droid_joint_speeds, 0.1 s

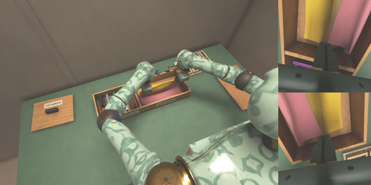R joints 64 17 -60 82 90 -121 4, 550 -97 95, 15 -1 -99, 99 -1 15, 2. L joints 75 24 -77 82 97 -105 -2, 552 118 92, 13 1 -99, -99 2 -13, 2. Torso joints 347. Base. Camera 70 293 870, 52 -16 -84, -35 -94 -4

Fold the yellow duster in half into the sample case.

[-0.10, 0.07, -0.04, 0.15, -0.05, 0.04, 0.06, 1.00, -0.09, 0.07, -0.05, 0.19, -0.08, 0.05, 0.11, 1.00, 0.000, 0.000, 0.000, 0.00]
